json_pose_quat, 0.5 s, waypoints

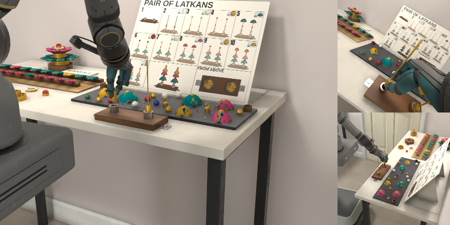R 467 -24 68, 8 30 -95, 99 -15 4, 4, tips 13 27 104, 14 49 105, 6 37 56. Camera -422 -512 344, 89 35 -31, 36 -93 0
{"arm": {"position": [0.467, -0.024, 0.068], "rotation": [0.088, -0.747, -0.646, -0.130], "gripper": 0.004, "thumb": [0.013, 0.027, 0.104], "index": [0.014, 0.049, 0.105], "middle": [0.006, 0.037, 0.056]}}

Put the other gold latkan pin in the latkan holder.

{"arm": {"position": [0.467, -0.022, 0.047], "gripper": 0.000, "thumb": [0.014, 0.033, 0.103], "index": [0.014, 0.043, 0.103], "middle": [0.006, 0.037, 0.055]}}
